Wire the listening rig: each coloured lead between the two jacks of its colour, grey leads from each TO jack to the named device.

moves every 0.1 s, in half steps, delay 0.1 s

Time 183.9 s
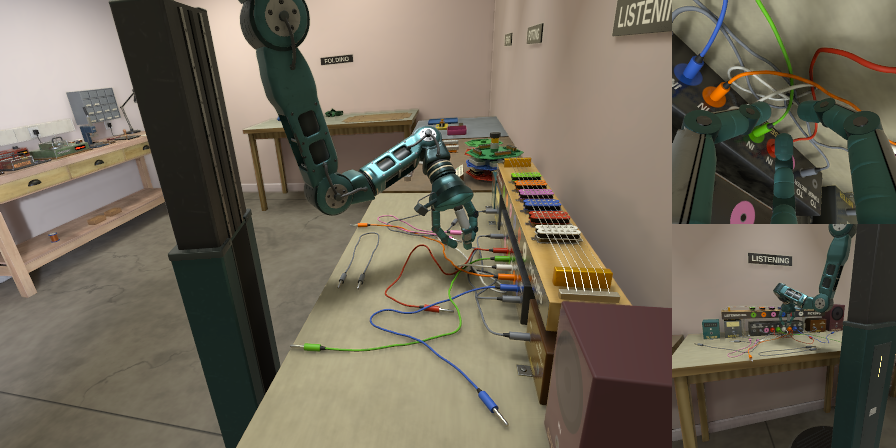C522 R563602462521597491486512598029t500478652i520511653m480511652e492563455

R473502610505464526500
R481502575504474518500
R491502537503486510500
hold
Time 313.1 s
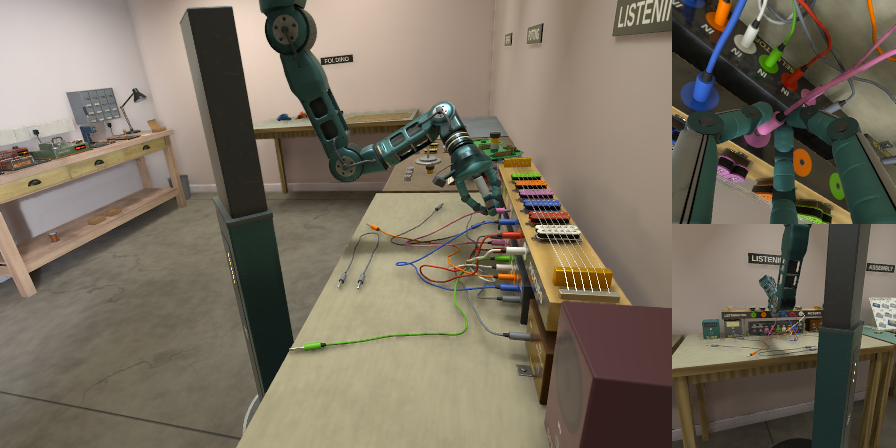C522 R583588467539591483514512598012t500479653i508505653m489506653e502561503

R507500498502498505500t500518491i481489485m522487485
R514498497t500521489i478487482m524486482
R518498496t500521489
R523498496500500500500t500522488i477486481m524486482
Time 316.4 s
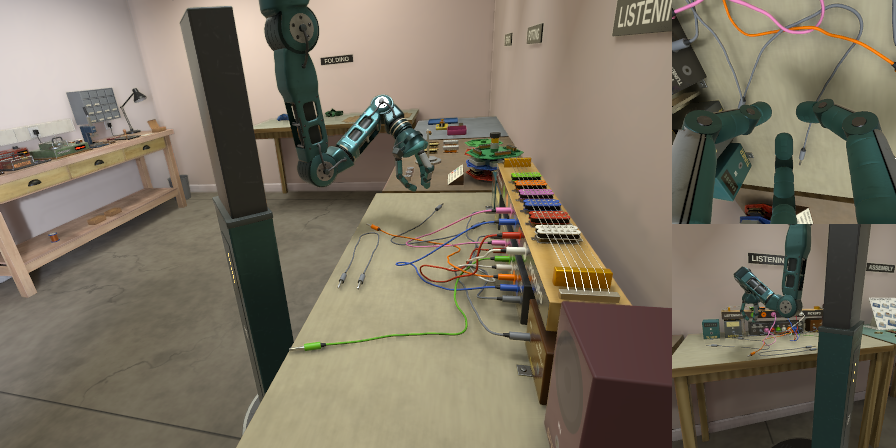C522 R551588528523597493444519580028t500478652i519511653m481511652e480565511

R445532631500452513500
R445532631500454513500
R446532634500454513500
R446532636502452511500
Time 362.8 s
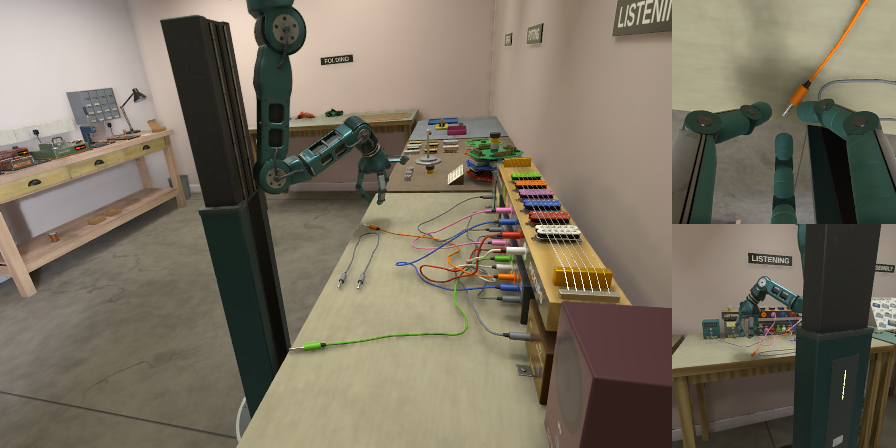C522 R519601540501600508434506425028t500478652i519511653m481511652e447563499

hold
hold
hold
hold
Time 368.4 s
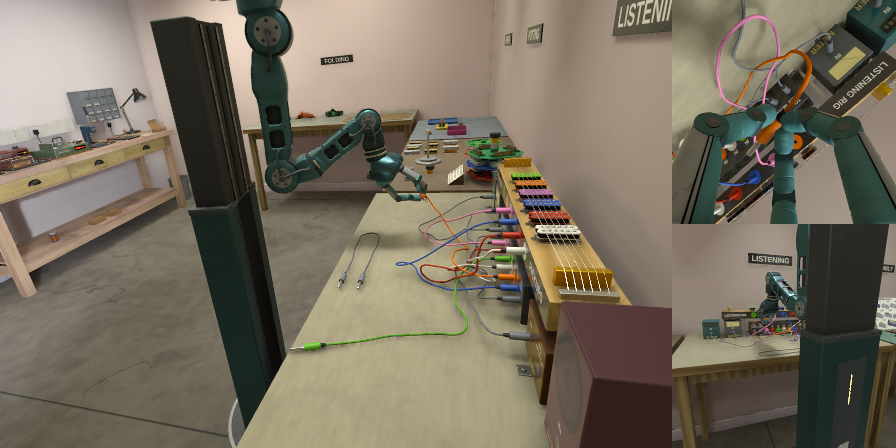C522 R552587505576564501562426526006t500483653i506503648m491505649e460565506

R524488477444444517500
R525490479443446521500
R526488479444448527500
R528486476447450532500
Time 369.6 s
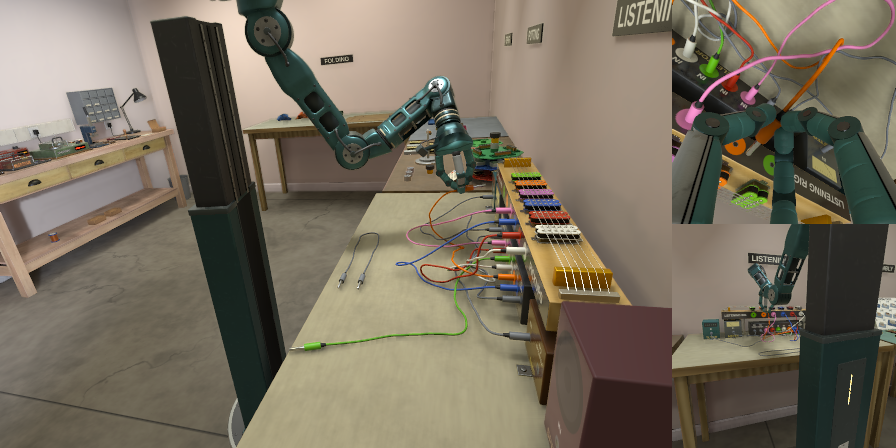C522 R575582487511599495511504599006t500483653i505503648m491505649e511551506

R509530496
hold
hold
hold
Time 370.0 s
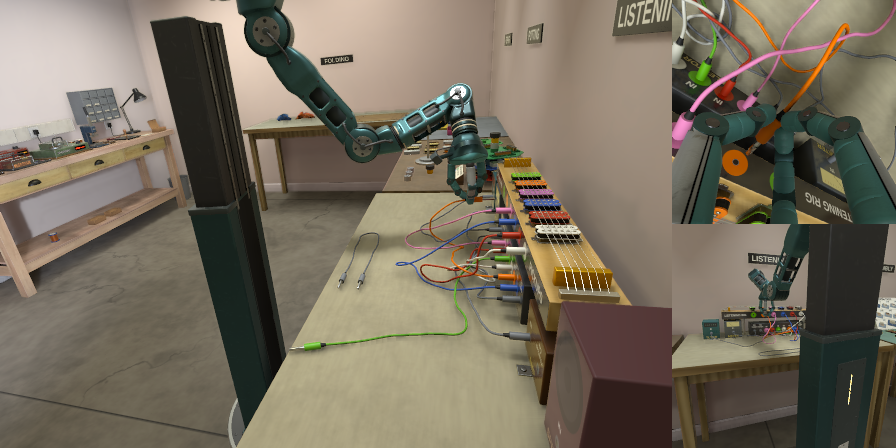C522 R577586486507600498512501599006t500483653i505503648m491505649e512550505

hold
hold
hold
R500500500
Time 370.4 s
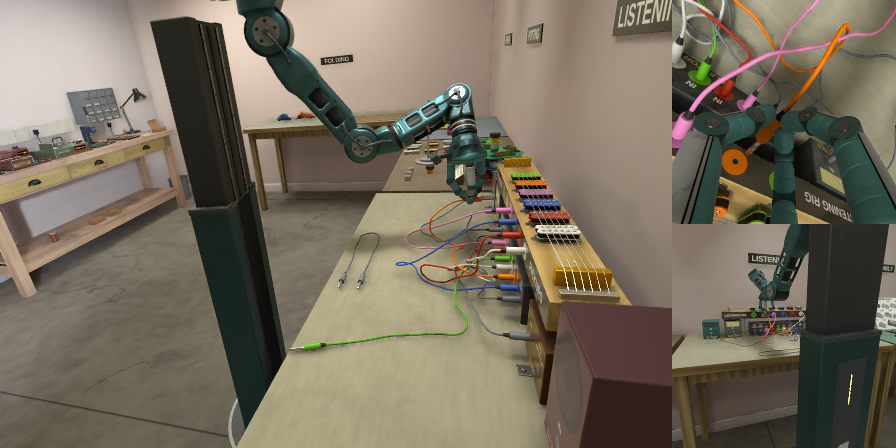C522 R577586486507600498512501599006t500483653i505503648m491505649e512550506

hold
hold
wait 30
R509482496502502502500
R519468494503504506500
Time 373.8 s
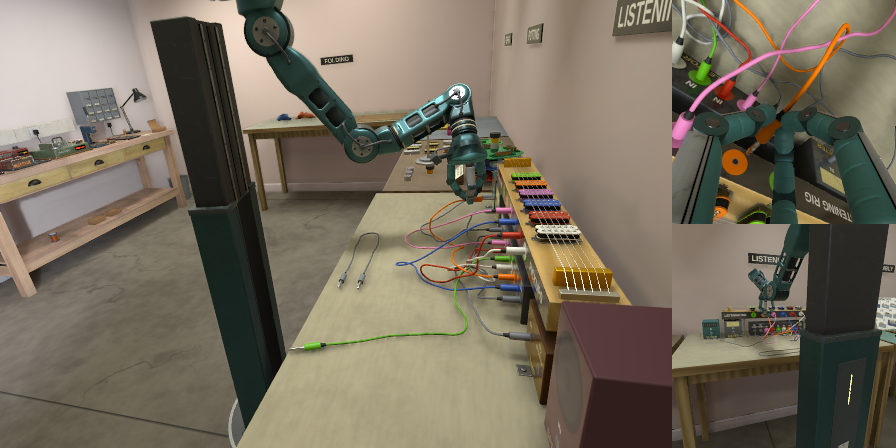C522 R578586486507600498513501599006t500483653i505503648m491505649e513549505

R527490491501504506500
R529524490501502506500
R529528490501502504500
R529510492
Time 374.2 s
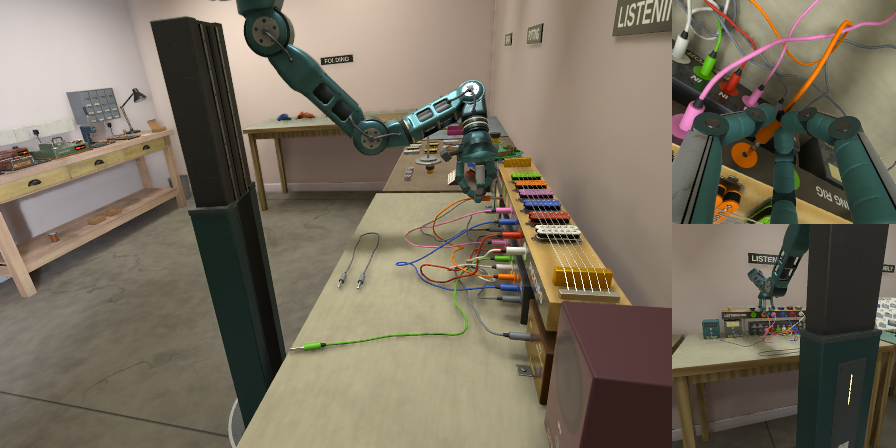C522 R583587484503600499515500599006t500482653i505503648m491505649e520544504

R527498493500500498500
R523498494499500496500
R515498495
hold
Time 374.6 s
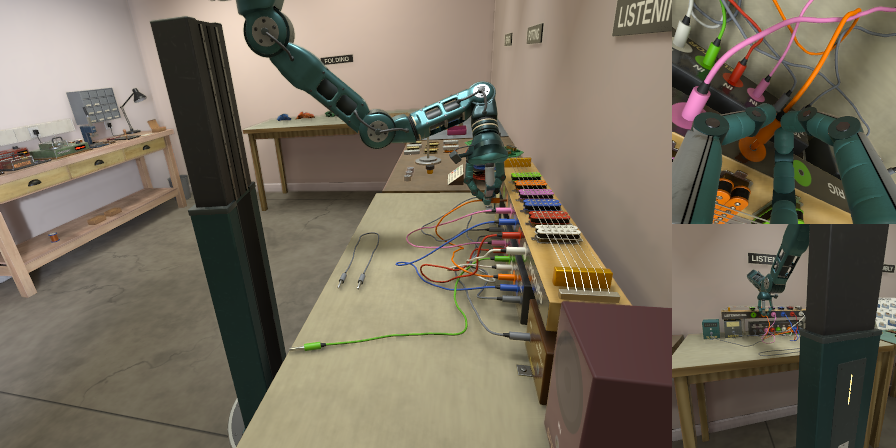C522 R588587483504600499515500599006t500482653i505503648m491505649e523541504

hold
hold
hold
hold
R500500500
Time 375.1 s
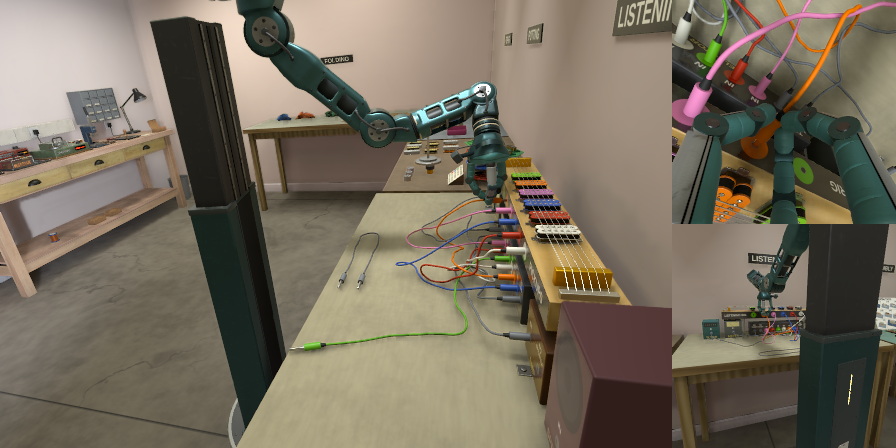C522 R588587483504600499515500599006t500482653i505503648m491505649e523541504

R498500500500500500500t500519490i489494492m514492491
Rt500509496i499500499m504498498
R498500500499500496500t500500499i509505504m494503503
R496500501496498489500t500498499i512507504m491505503
R496500503490498481500i513508504m490506503
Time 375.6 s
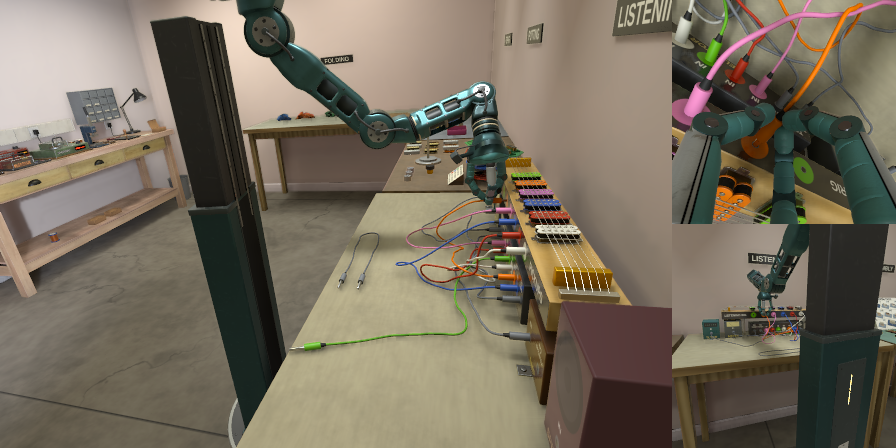C522 R588587483508600498514501599014t500481652i511506651m488507651e521543504

R496502503490498480500t500498500i507504502m493504502
R498504502490498480500i502501501m498501501
R498504502492498479500
R500504502490496480500
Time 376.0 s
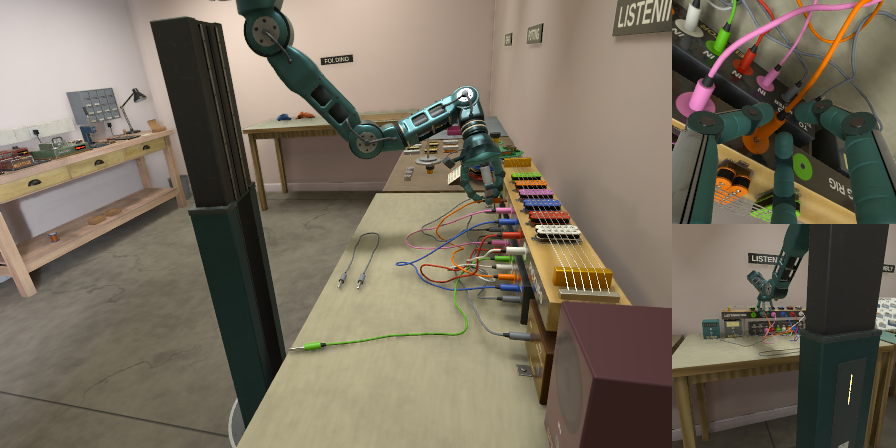C522 R588587483522597491514506599025t500480652i518510653m482511653e514549506

R498506500487496474500t500501500
R498508502486496470500
R496506503492498479500
R498502500496500491500
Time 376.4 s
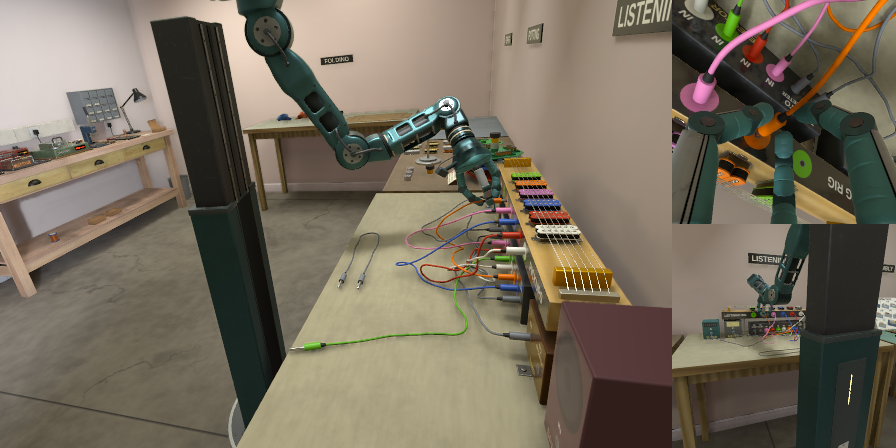C522 R588588483539591484513511599024t500480652i517510653m482510653e504555507

hold
hold
hold
hold
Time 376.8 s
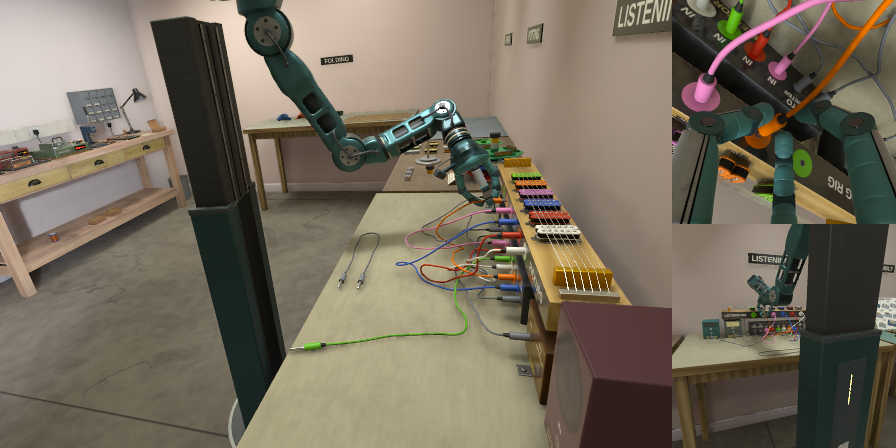C522 R588588483540590484513512598024t500480652i517510653m482510653e504555508

R500498502500500502500t500505500i495497500m505497500
R502498502501502504500
Rt500499500i495497500m505497500
Rt500498499i495497499m506497499
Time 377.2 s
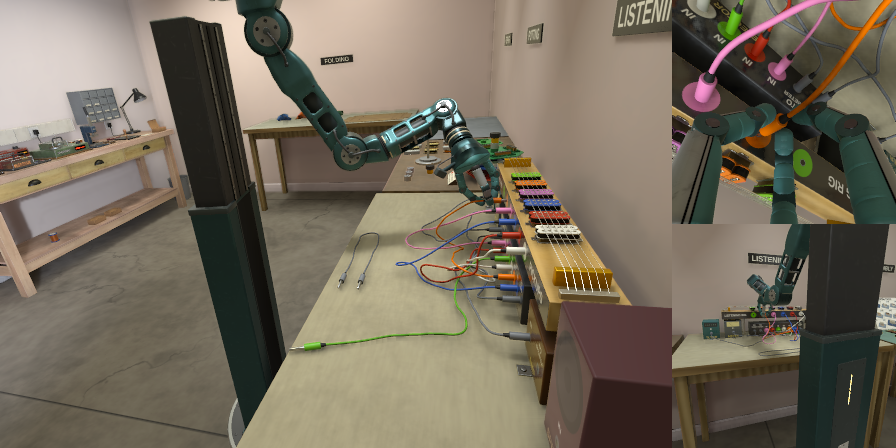C522 R588588483538591484514512598017t500483653i514508653m486508653e505555508

Ri494497499m506497499
Ri495497500m506497500
Ri495497500m500500499
Ri498499499m502499499
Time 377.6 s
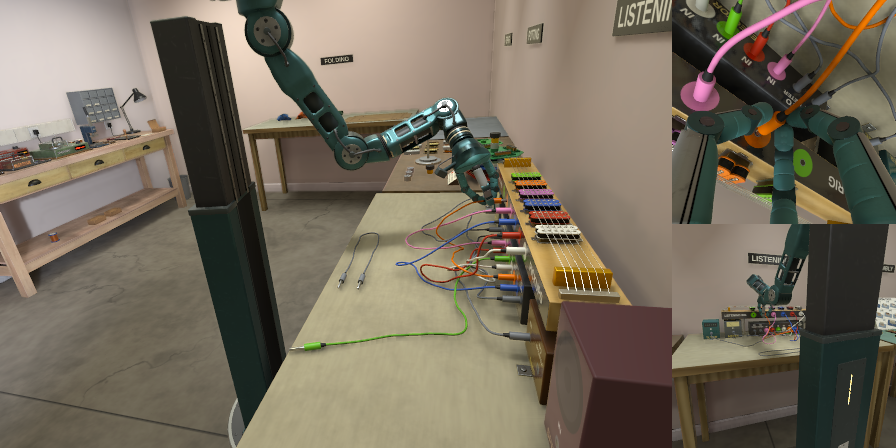C522 R588588483538591484514512598012t500479653i509505653m490506653e505555508

R502500500500498502500t500510496i489493492m513493492
R506500499503498504500t500518491i480488484m522487485
R514500497503498504500i481489486m520488486
R519498494500500502500t500518491i481489486
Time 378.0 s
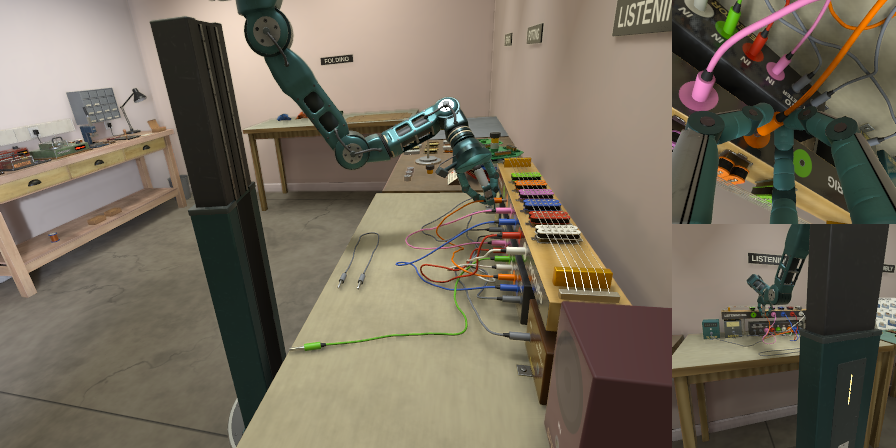C522 R589588483536592485512511599007t500481652i507504651m493504651e507554507

R523498494t500520490i479487484m521487484
R525498493t500522489i476486481m523486482
R519500494t500523488i475485480m524485481
R513500495i476485480m524485481
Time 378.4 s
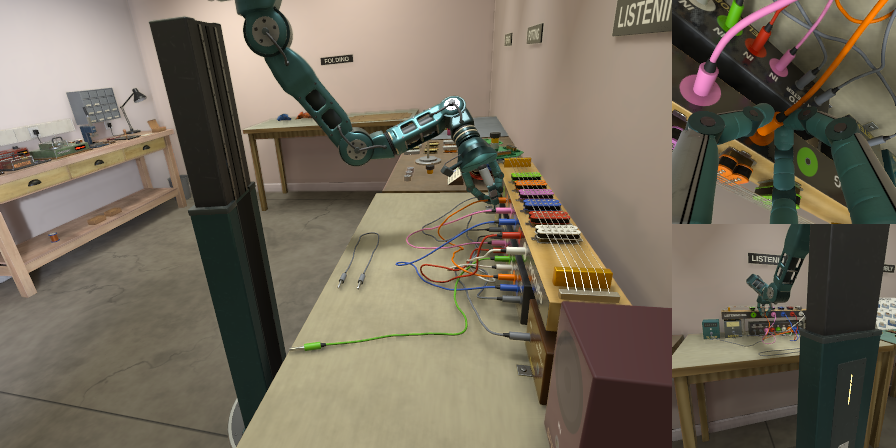C522 R592588482536592485513511599006t500481652i506504651m493504651e509552507

Ri476485480m524485481
hold
hold
R513500495
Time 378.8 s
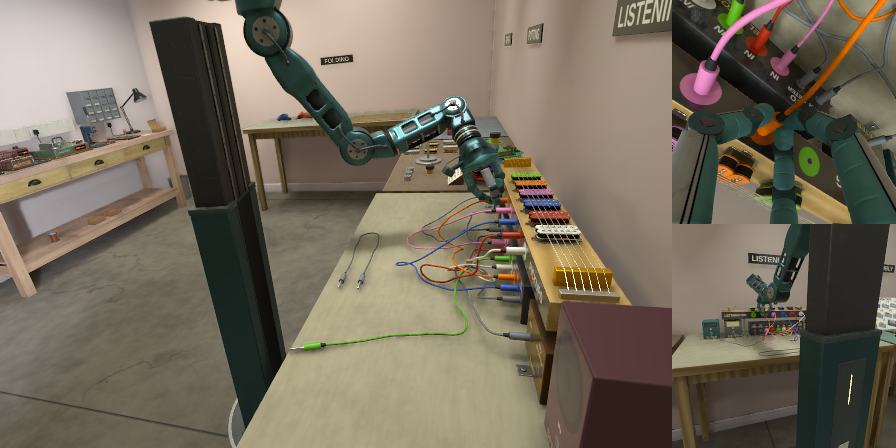C522 R592588482536592485513511599006t500481652i506504651m493504651e510552507

R519500494i476485480m523485481
Ri476484480m523485482
Ri476484480m523485482
Ri476484480m523485482
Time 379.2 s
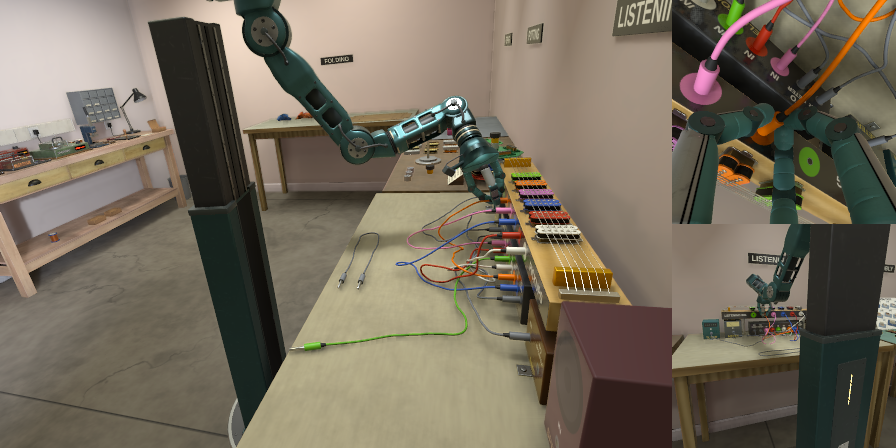C522 R592588482535592485513511599006t500481652i507504651m494504651e510551507

Ri476484480m523485482
Rt500518491i481487486m517488487
Rt500506497i493495496m506496496
R515500495t500499500i501500500m499500500
R508500499t500499500
R498498500500500500500t500499500i501500499m498501500
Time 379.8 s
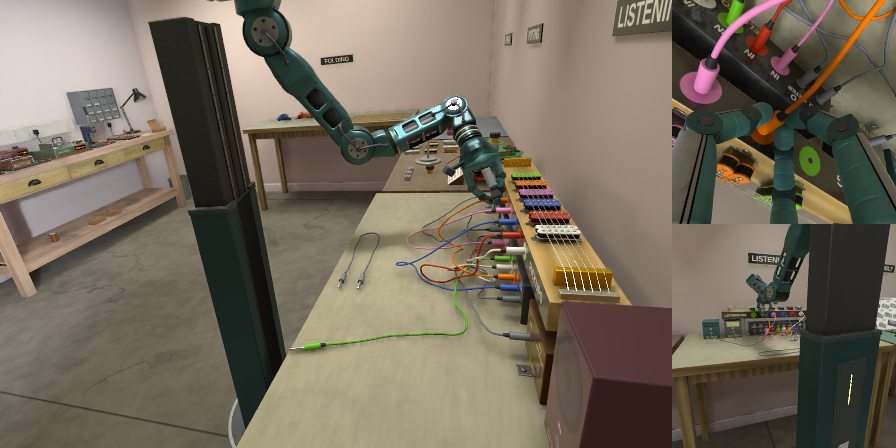C522 R593588482536592485513511599011t500478652i509505652m493504651e510551507

R492494501t500499499i501500499m497502500
R490486502t500496499i505503499m493504500
R485460505498502500500t500494500i511506500m489506501
R475436507498504498500t500497501i509505501
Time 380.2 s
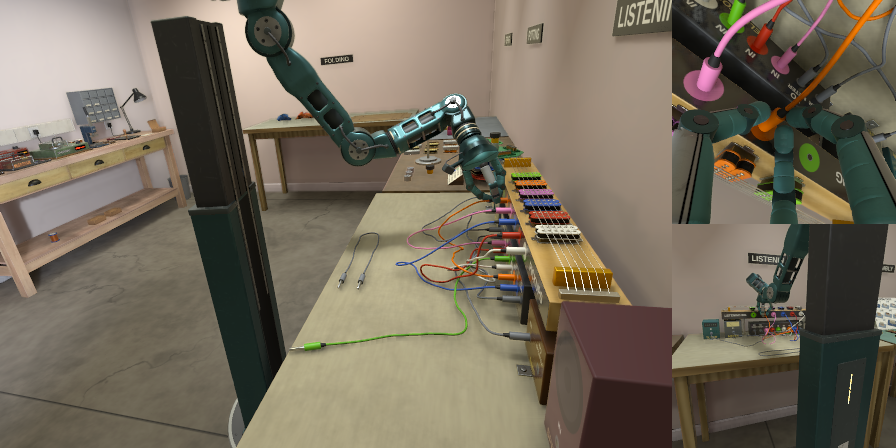C522 R591586483535592485513511599017t500476652i511507651m489507651e509552507

R461432507502504500500t500500501
R442452503506508501500t500503501
R423486472514524499500t500504500
R409518438520542496500
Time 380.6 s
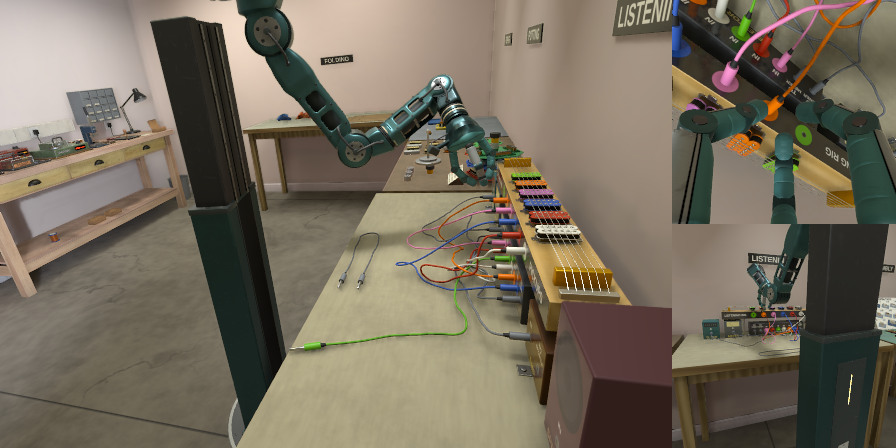C522 R579574482535593485521507597029t500476653i519511652m481511652e505554507

R404534412523550492500
R405534406522552486500t500501500
R404532404521552482500
R404530404519550480500
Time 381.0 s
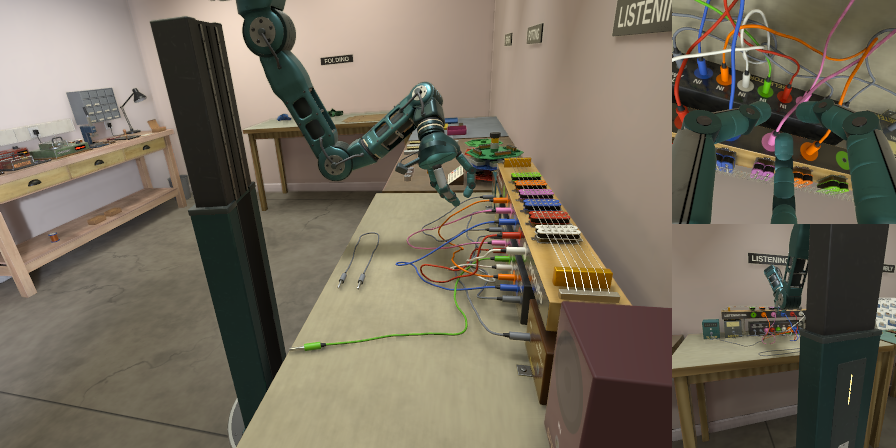C522 R560581464539591487554489583028t500478653i519511652m481511652e492560499

R406530404519550480500
R407530406519552482500
R407530406521556484500
R407530406519558484500
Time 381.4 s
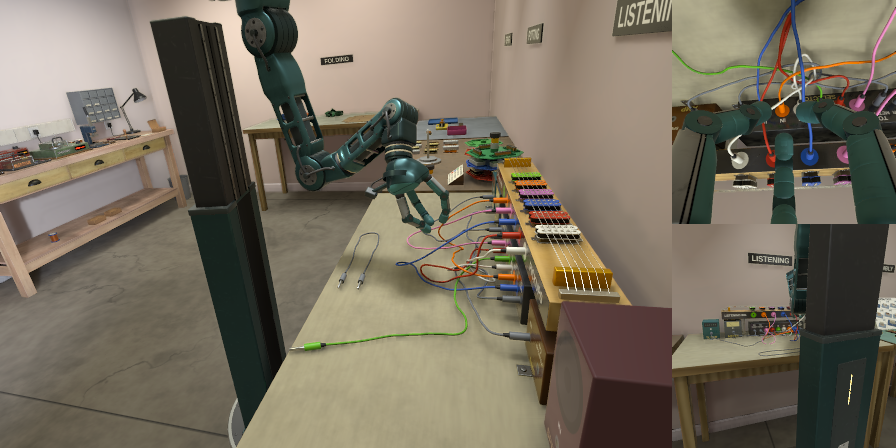C522 R541587444546587484577469555028t500478653i519511652m481511652e480563495

R406530404519558484500
R407530406518558486500
R407528406518560486500
R407530406518560486500
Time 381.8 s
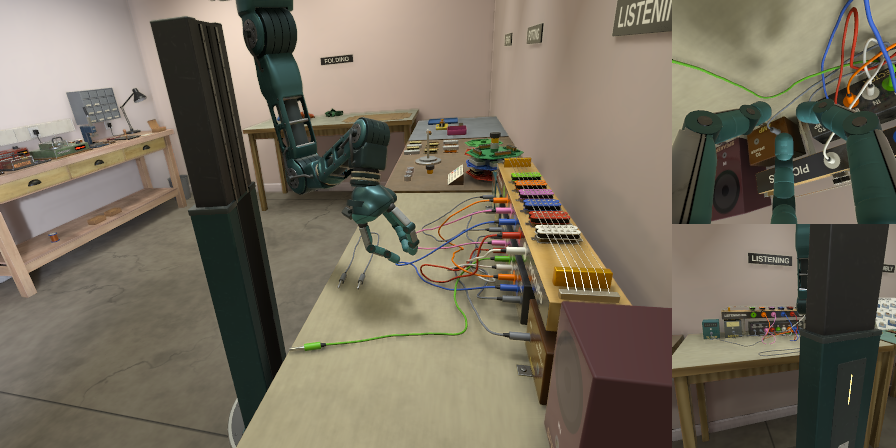C522 R521593424548585476588454514028t500478653i519511652m481511652e475563490

R406530404520558486500
R409530405524552485500
R418526412534528483500
R430524420543504478500
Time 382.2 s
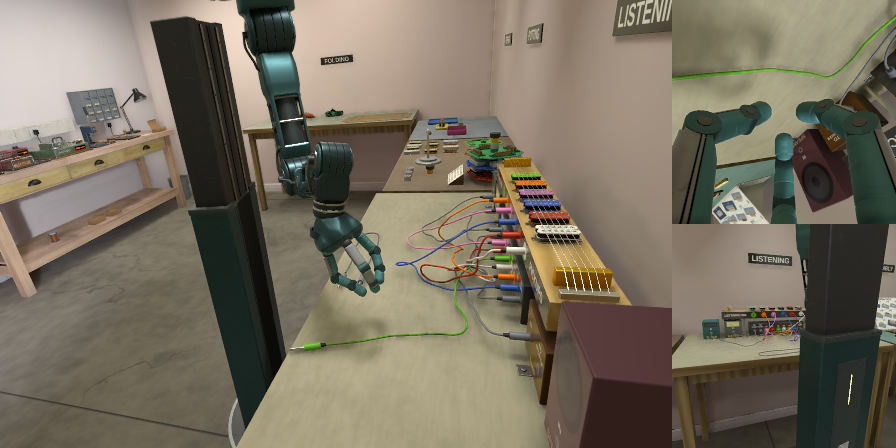C522 R503600405549584476581446476028t500478653i519511652m481511652e472559476

R447518435547496481500
R460516451547502489500
R471512465544514504500
R476508470539526515500
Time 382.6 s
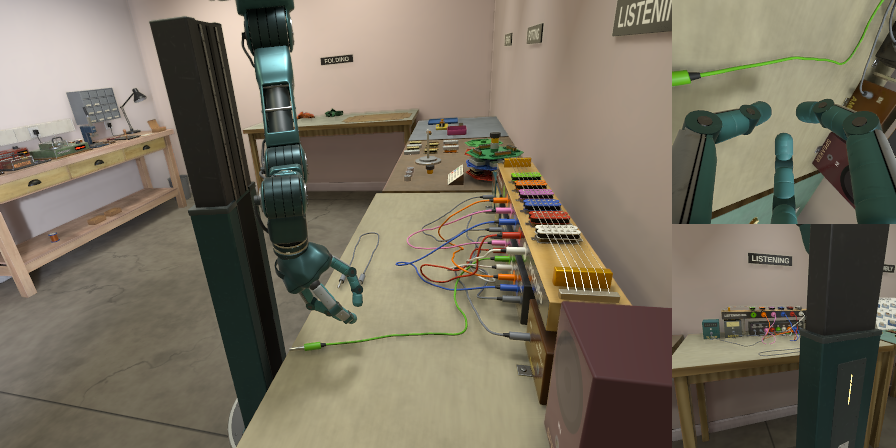C522 R494603394557582502575450457028t500478653i519511652m481511652e468545451

R477504478533534524500
R479502484526538532500
R482504489519538533500
R486504488508534531500
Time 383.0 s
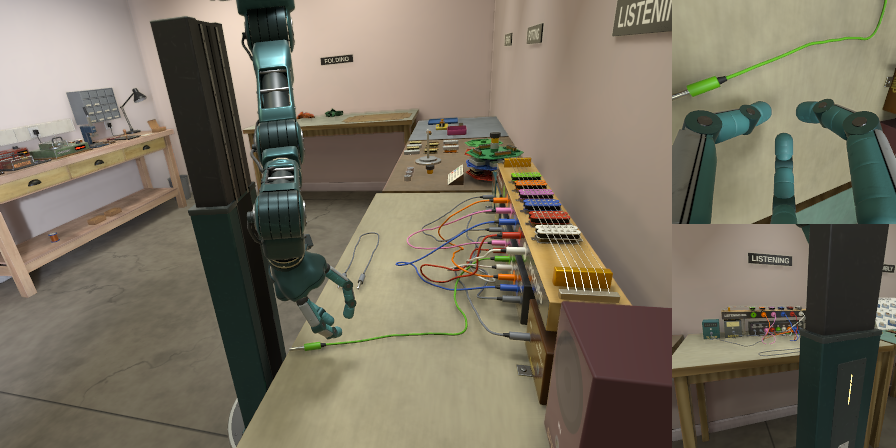C522 R490603390543590507569472433028t500478653i519511652m481511652e470534440

R486504490503530528500
R486502490501528526500
R488500492500522520500
hold
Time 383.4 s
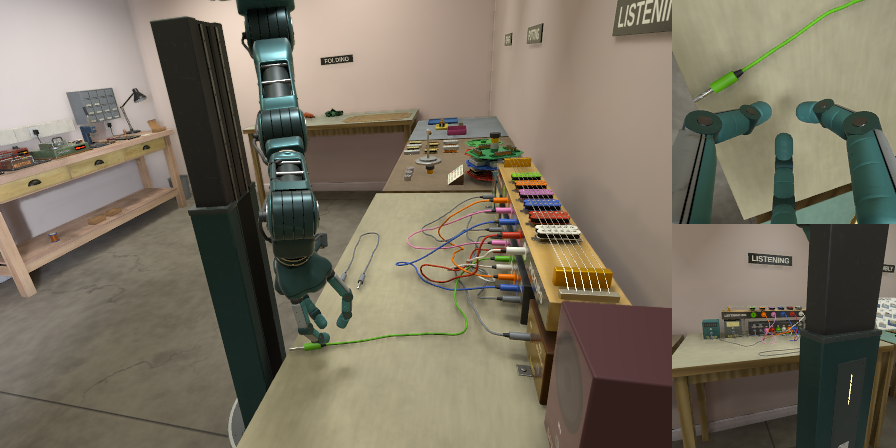C522 R486604388525597501556487418028t500478653i519511652m481511652e473528436

hold
R499502504500500500500
R493512516507504503500
R484526532512508508500
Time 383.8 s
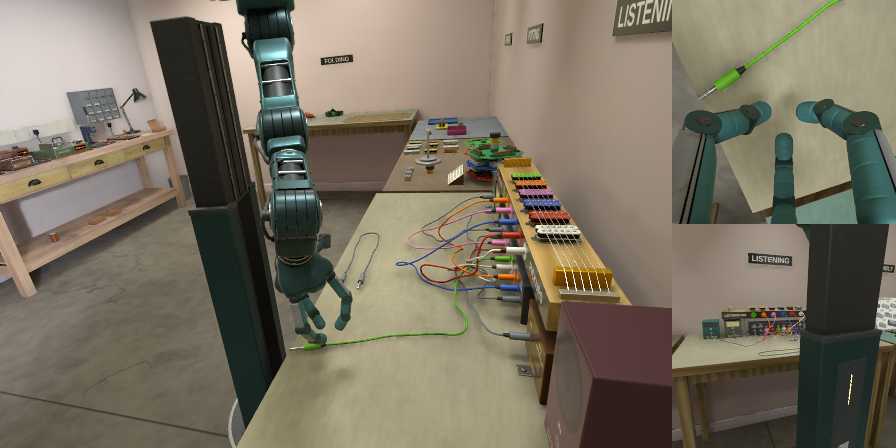C522 R485605389523597502555489417028t500478653i519511652m481511652e473528436

R474546546512522520500
R472566556508536531500
R484566544495544536500
R494556523482542536500
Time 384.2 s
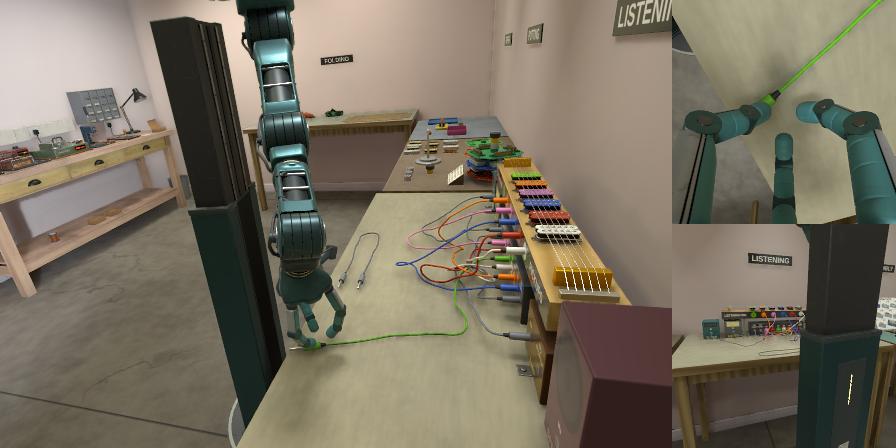C522 R480617398505600503536501407028t500478653i519511652m481511652e474534440

R502540510482528524500
R503526504490512510500
R500514500496504503500
hold
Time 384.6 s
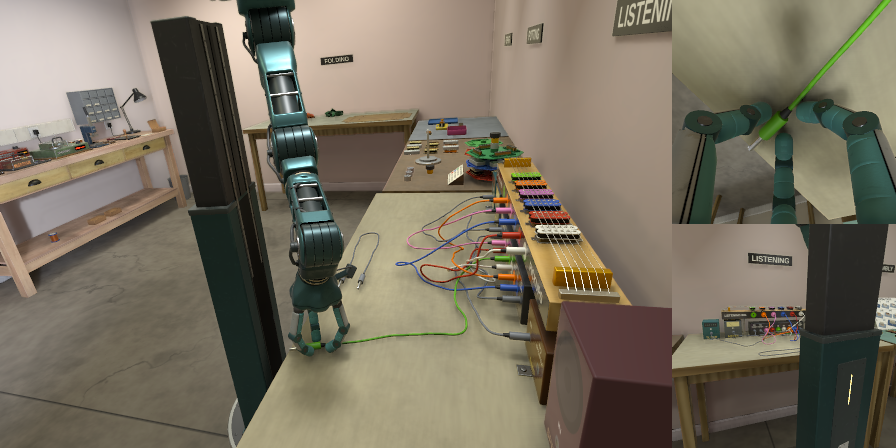C522 R480622399494600495523496403028t500478652i519511652m481511652e476538445

hold
Rt500502500i498499500m502499500
Rt500504500i496498500m504498500
hold
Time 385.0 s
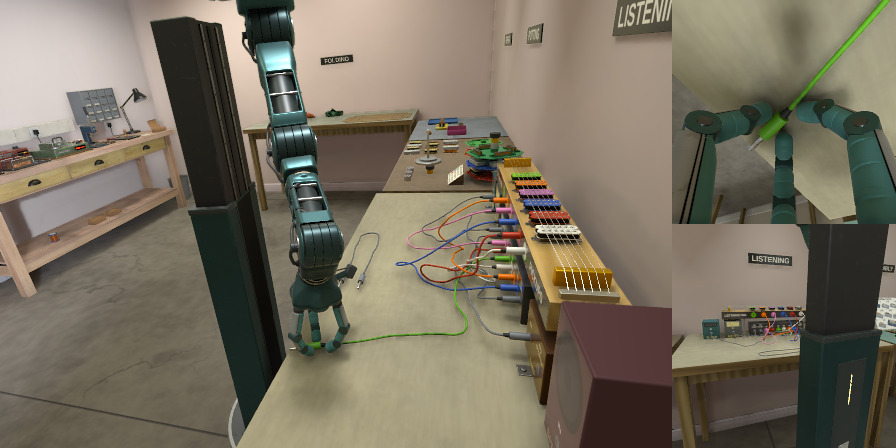C522 R480622400494600495523496403025t500479652i518510652m482510652e476538444

Rt500504500i497498500m504498500
Rt500504500i497498500m504498500
Ri497498500m504498500
Rt500499500m499500500
Ri496498500
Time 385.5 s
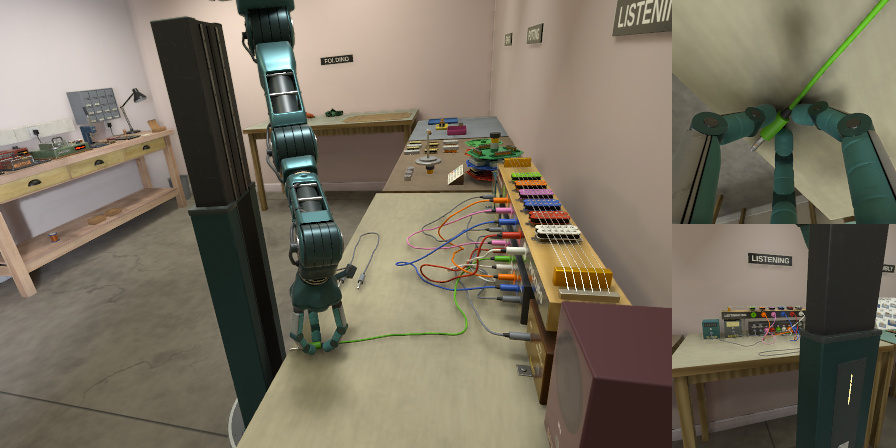C522 R480622400494600495523497403017t500483652i514508652m486508653e476538444

hold
Rt500504499i497498499m506497498
Rt500512495i489494493m515491492
Rt500519491i482489487m523487486
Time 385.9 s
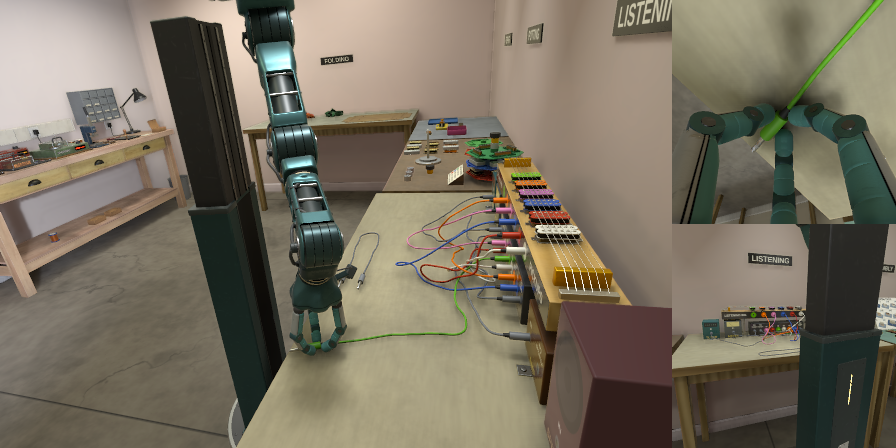C522 R480622399494600495523496403015t500482652i511507652m487508652e476538444

R500506498i480488485m522487485
Rt500518491i483490488m519489487
R500508498
hold
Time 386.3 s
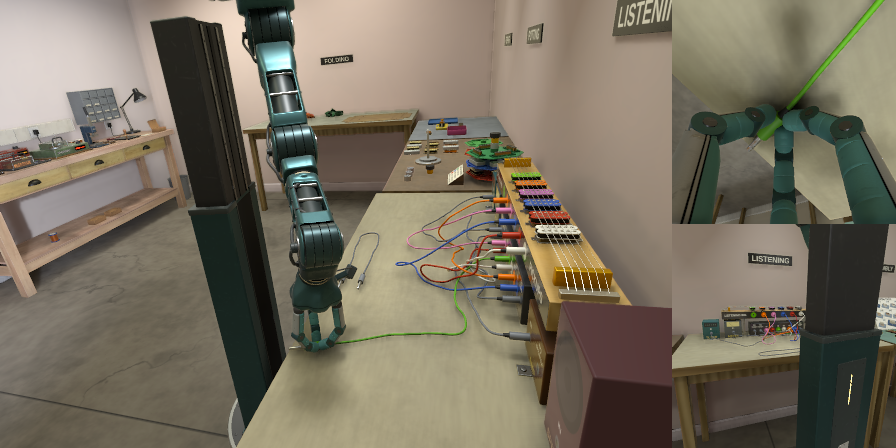C522 R480622399493600495523497403007t500483652i507504648m492505650e476538444

hold
hold
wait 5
R500500498500498498500
R498494498500494492500
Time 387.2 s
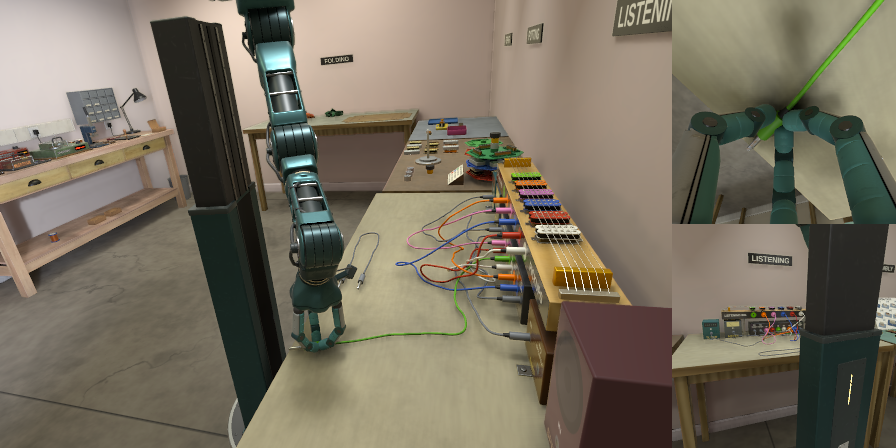C522 R480622399494600495523497403006t500482652i507504648m492504649e476538444

R496486499505484471500
R494482499508474448500
R493478495502468435500
R495476493491466430500
